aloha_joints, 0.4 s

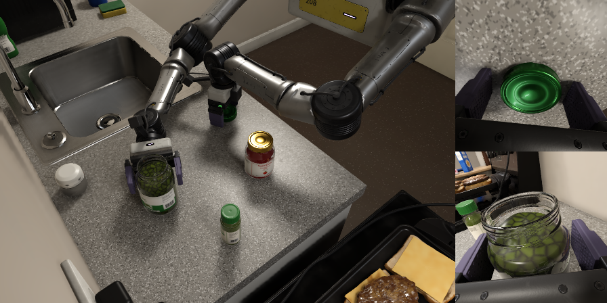R joints 54 14 -57 55 -35 24 -97, 733 -1 82, 56 83 0, 83 -56 0, 94. L joints 70 3 -91 95 70 -90 22, 410 -105 13, 0 0 -100, -94 -34 0, 92. Torso joints 454. Base. Camera 985 486 740, -47 -48 -74, -69 72 -3
[1.229, 0.051, -1.584, 1.662, 1.227, -1.570, 0.390, 0.98, 0.946, 0.239, -0.989, 0.967, -0.608, 0.419, -1.690, 1.00, 0.454, 0.000, 0.000, 0.000]

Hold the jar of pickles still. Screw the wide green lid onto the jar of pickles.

[1.229, 0.051, -1.584, 1.661, 1.227, -1.570, 0.390, 0.55, 0.945, 0.237, -0.987, 0.964, -0.608, 0.422, -1.693, 0.57, 0.454, 0.000, 0.000, 0.000]
